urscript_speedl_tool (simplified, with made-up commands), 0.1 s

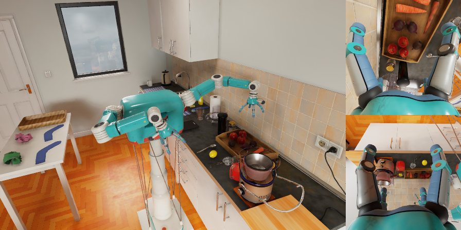R -36 653 1024, 40 90 16, 34 -31 89, 126, tips 0 -73 123, 72 0 123, 0 72 123, -72 0 123. L 571 723 1512, -1 100 -1, -15 -1 -99, 126, tips 0 86 115, 87 0 114, 0 -86 114, -86 0 114. Base. Camera 1046, -2 43 90, 100 6 0

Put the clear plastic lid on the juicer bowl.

right: speedl(in_tool([0.005, 0.007, -0.002, 0.00, 0.00, 0.00]), a=5)
right: rq_move(0)
right: set_thumb([0.000, 0.000, 0.000])
right: set_index([0.000, 0.000, 0.000])
right: set_middle([0.000, 0.000, 0.000])
right: set_ring([0.000, 0.000, 0.000])
left: speedl(in_tool([0.000, 0.000, 0.000, 0.00, 0.00, 0.00]), a=5)
left: rq_move(0)
left: set_thumb([0.000, 0.000, 0.000])
left: set_index([0.000, 0.000, 0.000])
left: set_middle([0.000, 0.000, 0.000])
left: set_ring([0.000, 0.000, 0.000])
set_base([-0.135, 0.000, -0.01])
